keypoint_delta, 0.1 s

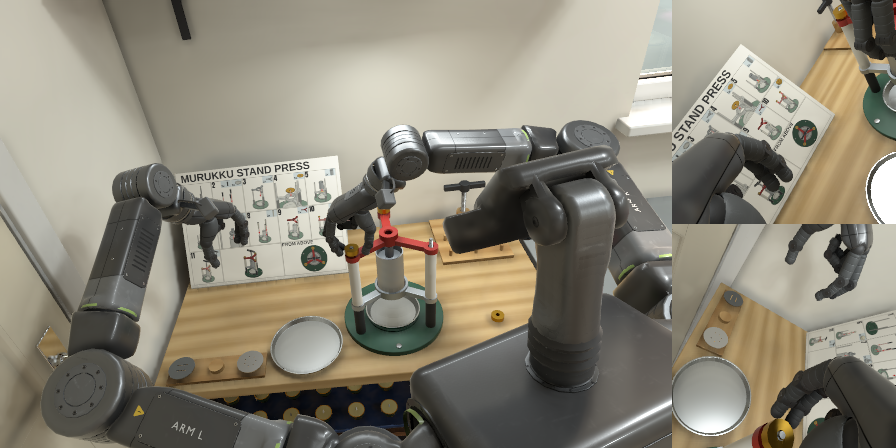R -30 549 693, 1 100 0, -98 1 22, 33, tips 15 23 125, 24 71 126, 6 70 125, -10 40 66, -21 39 59. L -267 523 690, 0 100 0, -47 0 -88, 59, tips 15 -10 124, 24 -84 125, 7 -84 125, -10 -41 66, -21 -39 60. Base. Camera 794, -6 58 82, 99 11 0

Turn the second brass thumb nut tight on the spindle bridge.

R500500501502499525494499476t500500500i500500500m500500500r500500500l500500500 L500500500502500504498500496t500500500i500500500m500500500r500500500l500500500 B500500500
